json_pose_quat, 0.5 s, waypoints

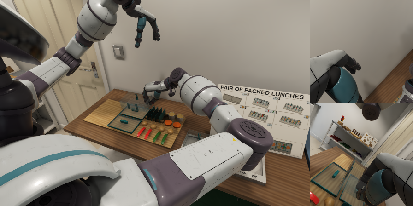R 664 210 157, -5 31 -95, -30 90 32, 0, tips 21 49 153, 29 67 155, 6 68 155. L 720 240 488, 0 0 -100, -100 0 0, 119, tips 22 14 152, 30 -130 154, 6 -130 154. Base. Camera 88 -388 716, 59 57 -57, 66 -75 -6
{"right": {"position": [0.664, 0.210, 0.157], "rotation": [0.002, 0.153, -0.975, -0.162], "gripper": 0.000, "thumb": [0.021, 0.049, 0.153], "index": [0.029, 0.067, 0.155], "middle": [0.006, 0.068, 0.155]}, "left": {"position": [0.720, 0.240, 0.488], "rotation": [0.001, -0.707, 0.707, 0.000], "gripper": 0.119, "thumb": [0.022, 0.014, 0.152], "index": [0.030, -0.130, 0.154], "middle": [0.006, -0.130, 0.154]}, "base": [0.000, 0.000, 0.000]}

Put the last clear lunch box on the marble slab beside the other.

{"right": {"position": [0.687, 0.007, 0.158], "rotation": [-0.004, 0.153, -0.975, -0.162], "thumb": [0.023, 0.065, 0.147], "index": [0.029, 0.057, 0.150], "middle": [0.006, 0.062, 0.152]}, "left": {"position": [0.719, 0.240, 0.488], "rotation": [0.001, -0.707, 0.707, 0.001]}}
